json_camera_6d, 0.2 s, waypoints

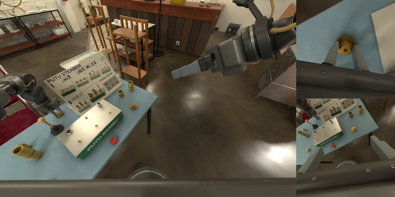R 115 -87 294, -58 10 81, 71 -42 56, 110. L -632 101 728, 0 65 76, 94 -26 22, 32. Base. Camera 649, 0 -65 -76
{"right": {"position": [0.115, -0.087, 0.294], "rotation": [-0.398, -0.901, -0.172, 0.710, -0.421, 0.564], "gripper": 0.110}, "left": {"position": [-0.632, 0.101, 0.728], "rotation": [-0.335, -0.720, 0.607, 0.942, -0.256, 0.217], "gripper": 0.032}, "base": [0.000, 0.000, 0.000]}

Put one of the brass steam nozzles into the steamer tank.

{"right": {"position": [0.115, -0.087, 0.294], "rotation": [-0.398, -0.901, -0.172, 0.710, -0.421, 0.564], "gripper": 0.110}, "left": {"position": [-0.631, 0.101, 0.728], "rotation": [-0.334, -0.721, 0.607, 0.943, -0.254, 0.217], "gripper": 0.000}, "base": [0.000, 0.000, 0.000]}
